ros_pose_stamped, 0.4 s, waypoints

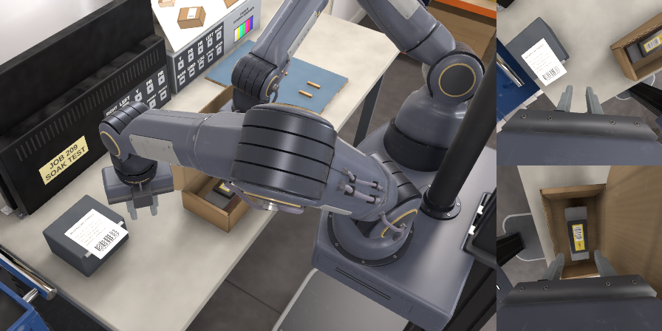R 379 117 115, 12 0 -99, 99 -1 12, 58. L 421 377 161, 10 -4 -99, -62 -78 -3, 26. Base. Camera -20 732 875, 35 -58 -74, -83 -55 3
right_pose: {position: {x: 0.3792, y: 0.1167, z: 0.1149}, orientation: {x: 0.709, y: 0.702, z: 0.043, w: 0.045}}
right_gripper: {position: 0.0584}
left_pose: {position: {x: 0.4214, y: 0.3769, z: 0.1608}, orientation: {x: 0.943, y: -0.329, z: 0.053, w: 0.005}}
left_gripper: {position: 0.0257}
base: {forward: 0.0000, left: 0.0000, turn_left: 0.000}

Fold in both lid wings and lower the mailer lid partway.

right_pose: {position: {x: 0.3805, y: 0.1159, z: 0.1146}, orientation: {x: 0.709, y: 0.702, z: 0.043, w: 0.046}}
left_pose: {position: {x: 0.4225, y: 0.3758, z: 0.1607}, orientation: {x: 0.943, y: -0.329, z: 0.052, w: 0.005}}
base: {forward: -0.0210, left: 0.0087, turn_left: 0.000}
